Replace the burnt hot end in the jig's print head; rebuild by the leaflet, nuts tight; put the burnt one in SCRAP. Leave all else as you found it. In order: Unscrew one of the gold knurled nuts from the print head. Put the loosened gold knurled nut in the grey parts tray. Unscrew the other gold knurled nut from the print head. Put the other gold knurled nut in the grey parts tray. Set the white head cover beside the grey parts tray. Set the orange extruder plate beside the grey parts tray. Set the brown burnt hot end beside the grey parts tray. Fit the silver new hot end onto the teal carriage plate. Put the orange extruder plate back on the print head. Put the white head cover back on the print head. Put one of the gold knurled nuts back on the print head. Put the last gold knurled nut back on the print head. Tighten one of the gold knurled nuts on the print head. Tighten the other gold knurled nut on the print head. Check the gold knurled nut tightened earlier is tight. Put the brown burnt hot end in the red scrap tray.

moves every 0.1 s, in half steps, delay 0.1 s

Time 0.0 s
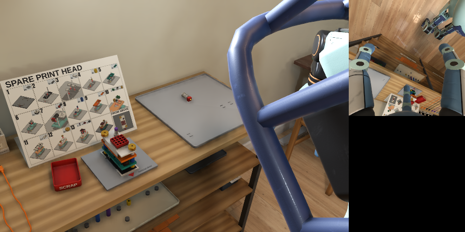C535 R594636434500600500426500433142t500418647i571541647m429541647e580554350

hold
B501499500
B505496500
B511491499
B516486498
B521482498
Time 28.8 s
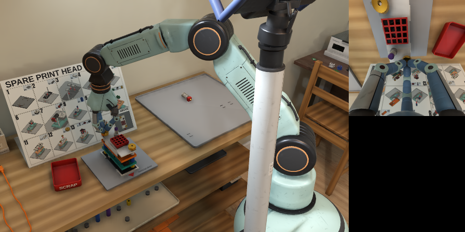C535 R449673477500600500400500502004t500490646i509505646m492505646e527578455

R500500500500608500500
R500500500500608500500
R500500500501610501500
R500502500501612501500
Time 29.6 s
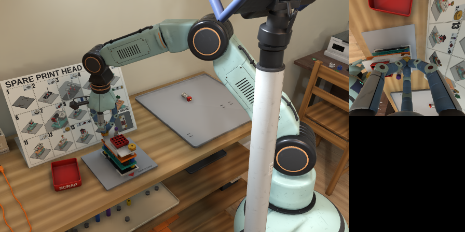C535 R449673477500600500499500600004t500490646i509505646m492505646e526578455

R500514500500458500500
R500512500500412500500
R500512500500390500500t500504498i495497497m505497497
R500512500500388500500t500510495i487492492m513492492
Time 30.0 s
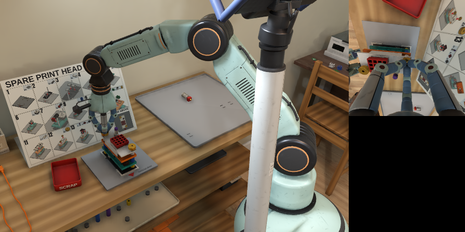C535 R449674477499600500466500594004t500490646i508505646m492505646e526578455

R501512501499386499500t500516491i480488486m520488486
R500510503501388499500t500517490i478487483m522487483
R500508503501388499500
R500508503500390500500t500496502i503501502m497502502
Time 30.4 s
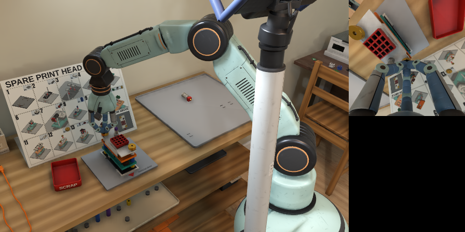C535 R449674477500600500407500537000t500494644i505503644m494503644e526578455

R500508503500388500500t500503499i494496497m506497497
R500508503500388500500t500509495i486491491m515492491
R500510503501386499500t500514492i481488486m520489486
R499510501501388499500i482489487m519490487
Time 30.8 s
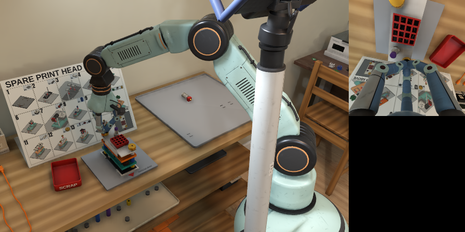C535 R449674477499600500410499456000t500493644i505504645m494503645e526578455

R499508501499388499500t500512493i484490488m517491488
R499508501499388499500t500511494i485491489m516492489
R500508500500388500500t500510494i486491490m515492490
R500508500500394500500t500508496i488493492m513493492
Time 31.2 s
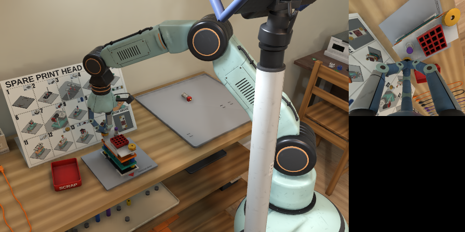C535 R449674477500600500471500404000t500494644i505503644m494503644e526579455

R500508500500434500500t500506497i490494494m511495494
R500510500500476500500t500507496i489493493m512494493
Rt500508496i488493492m513493492
Rt500509495i487492491m514493491
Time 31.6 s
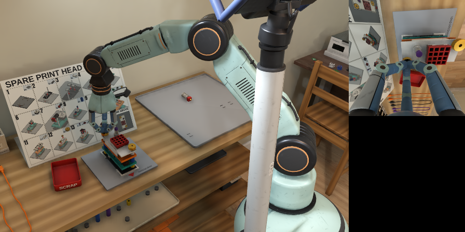C535 R449674477499600500510500401000t500493644i505503645m494503645e526578455

R500508500
R500498500
R500490500500506500500
R499488501500544500500
R500494500500586500500t500497502i503502502m498502502
R500500500500606500500
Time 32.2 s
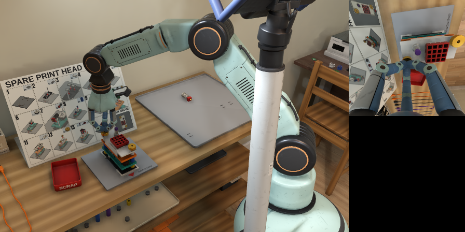C535 R449673477500600500496500400000t500493645i505503645m494503645e527578455

R500500500500608500500
R500500500500610500500
R500500500500610500500
R500500500500612500500
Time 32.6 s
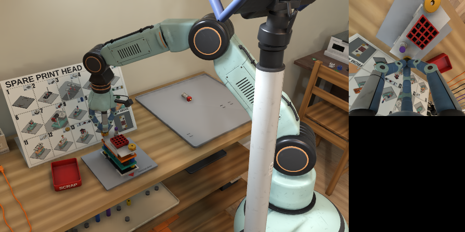C535 R449673477500600500425500434003t500490646i508505646m492504647e527578455

R500500500500610500500
R500500500500610500500
R500500500500608500500
R500502500500610500500
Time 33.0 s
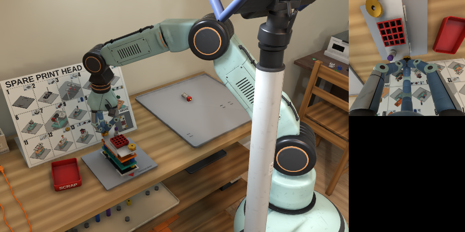C535 R449673477500600500401500512003t500490646i508505646m492505647e527578455

R500502500500612500500
R500500500500610500500
R500500500500608500500
R500500500500608500500
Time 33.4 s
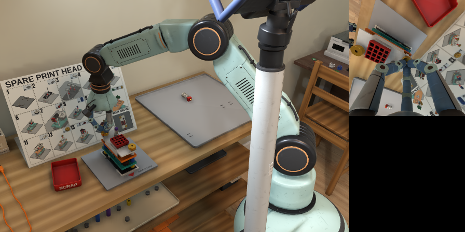C535 R449673477500600500435500576003t500490646i508505646m492505647e526578455

R500502500501602501500
R500510500501564501500
R500516500500516500500
R500512500500456500500
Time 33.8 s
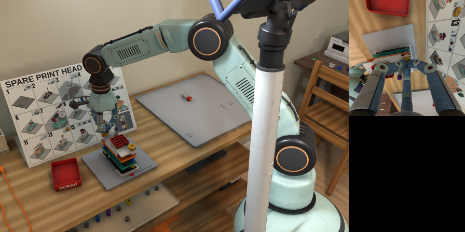C535 R449673477500600500505500600003t500490646i508505646m492505647e526578455

R500512500500412500500
R500512500499392499500m499501500
R500512500499386499500
R500512500500388500500
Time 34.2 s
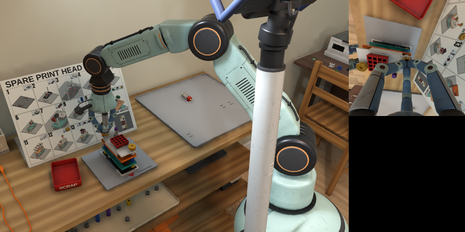C535 R449674477500600500456500590003t500490646i508505646m492504646e526578455

R500512503500388500500i502499501m499501501
R500512503501386499500t500499501
R500512503501388499500
R500512503500386500500
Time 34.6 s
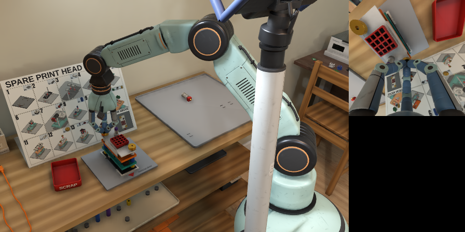C535 R449674477499600500404500528003t500491646i508505646m492504646e526578455

R500512503499388499500
R499512501501388499500i502499501
R497512503501388499500
R497512503500388500500t500499501
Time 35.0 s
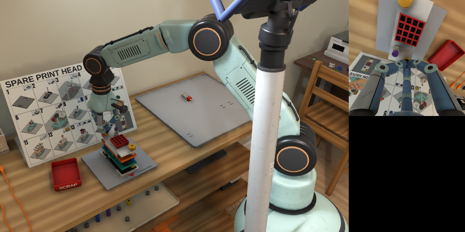C535 R449674477500600500415500447003t500491646i508505646m492505646e526578455

R497512503500386500500m499501502
R499512501500390500500t500498502i503498502
R499512501500394500500m498501502
R499502501500434500500
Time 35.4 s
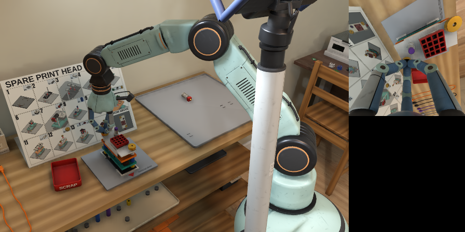C535 R449674477500600500482500402002t500491647i508505646m492505647e526578455

R499494501500482500500
R499494501500540500500
R500496500500586500500t500500499i500501499m500500499
R500498500500606500500t500501499i498501499
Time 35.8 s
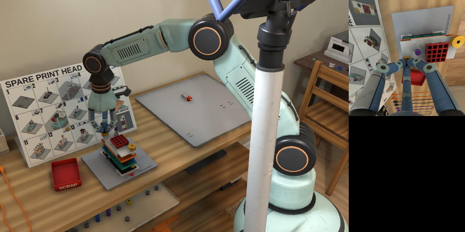C535 R449673477500600500497500400006t500489648i510503648m491505648e527578455

R500500500500610500500t500501499
R500500500500610500500i499501499
R500500500500610500500
R500500500500610500500
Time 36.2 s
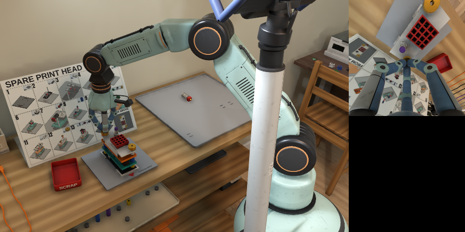C535 R449673477500600500425500434004t500490647i509504647m491505647e527578455

R500500500500610500500
R500500500500610500500
R500500500500610500500
R500500500500610500500
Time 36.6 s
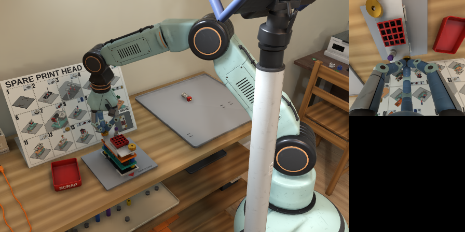C535 R449673477500600500401500512004t500490647i509505646m491505647e527578455

R500500500500610500500
R500502500500610500500
R500502500500610500500
R500500500500610500500
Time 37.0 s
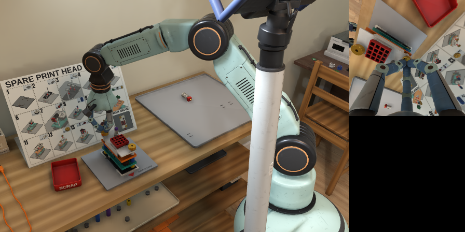C535 R449673477500600500442500582004t500490647i509505646m491505647e527578455

R500500500501602501500
R500510500501562501500
R500518500500514500500
R500514500500456500500
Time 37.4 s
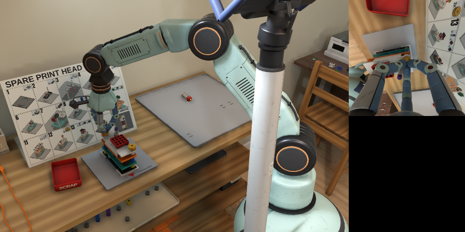C535 R449674477500600500507500600004t500490647i509505646m491505647e526578455

R499512501500412500500m501499500
R499512501500392500500
R499512501499386499500
R500512500500386497500
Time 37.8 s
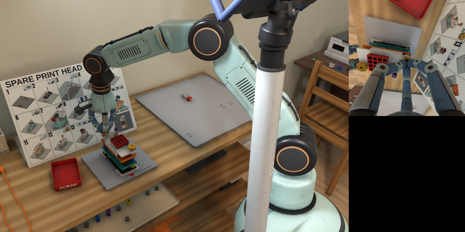C535 R449674477499600500457500590004t500490647i509505646m491505647e526578455

R500512500500388500500m501500500
R500512500500388500500
R499512501500388500500
R499512501500386500500
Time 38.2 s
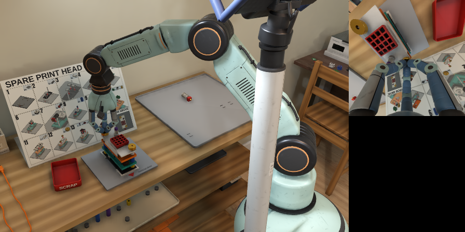C535 R449674477500600500404500528003t500491646i509505646m491505646e526578455

R499512501500388500500
R499512501499388499500t500499501
R499512501499386499500t500498501
R499512501500388500500i500500501
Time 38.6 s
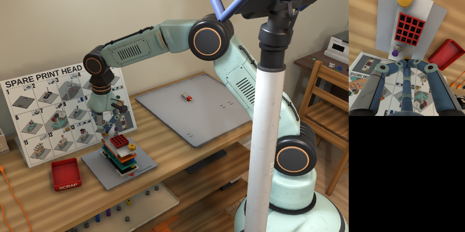C535 R449674477500600500415500447003t500491646i509505646m492505646e526578455

R500512500500386500500
R500512500500386500500m500500501
R499512501500396500500
R499512501501432499500
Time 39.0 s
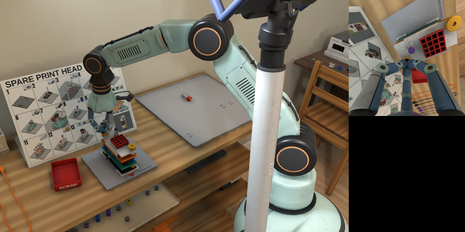C535 R449674477500600500471499404003t500491646i508505646m491505646e526578455

R499514501501474499500t500497501
hold
Ri501500501
R499512501
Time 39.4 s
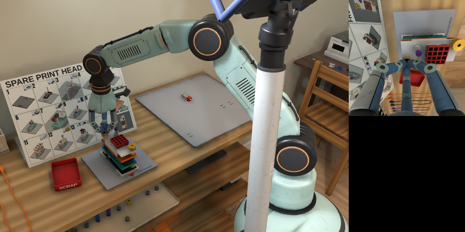C535 R449674477500600500511500401003t500490646i508505646m492504646e526578455

R500502503m500502501
R500494503500506500500
R499492501500546500500t500499501
R500494500500588500500t500501500
R501500499500606500500t500502499i500500499m500499499
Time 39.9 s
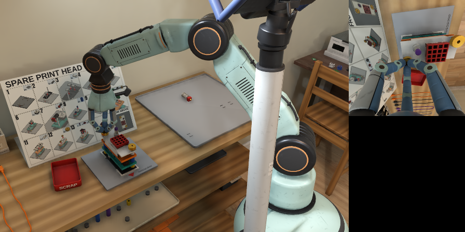C535 R449673478500600500496500400005t500488647i509505647m492506647e527578455

R500502500500608500500t500502499
R500500500500610500500
R500500500500610500500
R500500500500612500500
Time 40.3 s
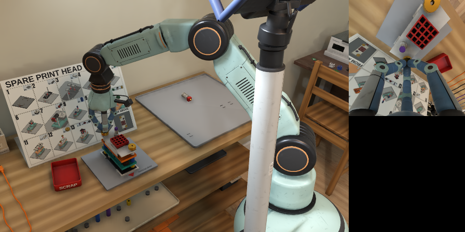C535 R449673477500600500425500434003t500490647i509505646m492505646e527578455

R500500500500608500500
R500500500500610500500
R500500500500610500500
R500500500500610500500
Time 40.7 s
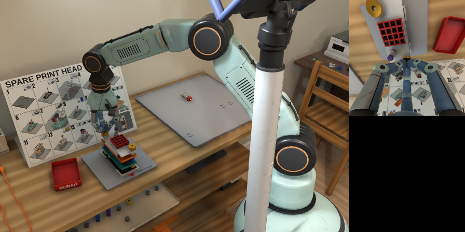C535 R449673477500600500401500512003t500490646i509505646m492505646e527578455

R500500500500608500500
R500500500500608500500
R500500500501610501500
R500500500501610501500
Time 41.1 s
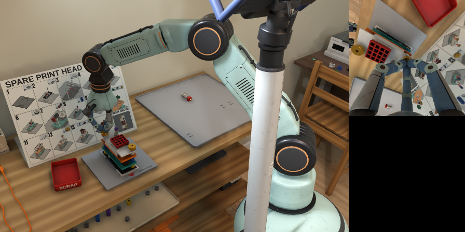C535 R449672477500600500443500582003t500490646i509505646m492505646e527578455

R500502500500600500500
R500512500500562500500
R500518500500516500500
R500512500500458500500
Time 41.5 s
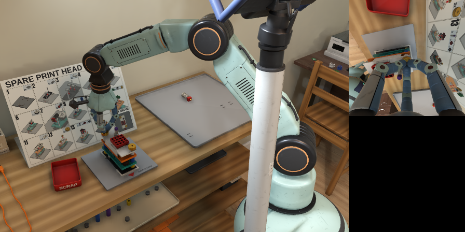C535 R449673477500600500504500600003t500490646i509505646m492505646e526578455

R500512500500412500500
R500512500500392500500m499500501
R500512500499386499500t500499501
R500512503500388497500i500499501
